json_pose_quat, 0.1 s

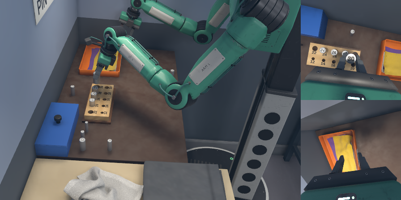R 634 -303 124, 31 6 -95, -93 -18 -31, 45. L 657 93 119, 37 6 -93, 19 -98 1, 29. Base. Camera 272 1252 899, 9 -80 -60, -98 -18 8
{"right": {"position": [0.634, -0.303, 0.124], "rotation": [0.123, -0.760, 0.630, -0.101], "gripper": 0.045}, "left": {"position": [0.657, 0.093, 0.119], "rotation": [0.013, -0.977, -0.093, -0.191], "gripper": 0.029}, "base": [0.000, 0.000, 0.000]}

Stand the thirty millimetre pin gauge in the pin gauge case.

{"right": {"position": [0.634, -0.303, 0.125]}, "left": {"position": [0.662, 0.079, 0.118], "rotation": [0.011, -0.977, -0.093, -0.192], "gripper": 0.019}}
